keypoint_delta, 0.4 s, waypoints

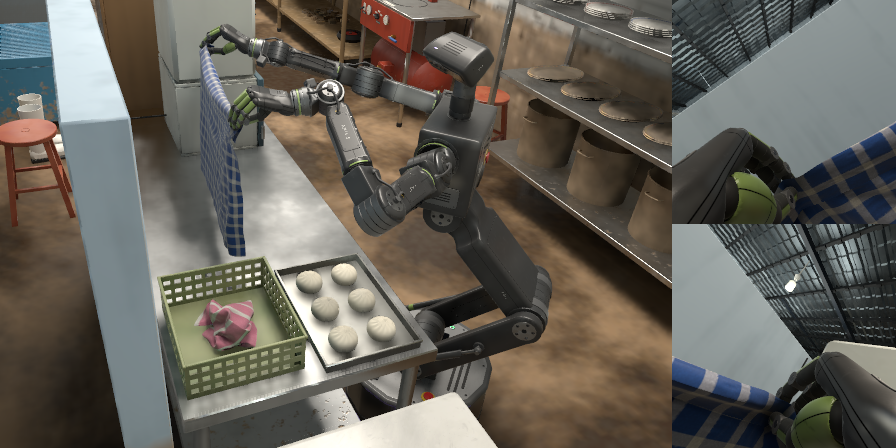R -364 581 1832, -89 45 6, -45 -89 4, 0, tips 18 42 122, 22 56 125, 3 46 125, -13 47 122, -28 49 109. L -192 573 1275, -69 71 -11, 70 70 12, 0, tips 17 -44 122, 21 -58 125, 4 -52 126, -12 -48 122, -28 -51 109. Camera 1804, 4 55 84, 100 -7 0

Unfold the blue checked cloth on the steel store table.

R501498499500500500500500500t500514494i499488495m501495497r500501500l500500500 L500500499t500486494i500511495m501508496r500500500l500499500
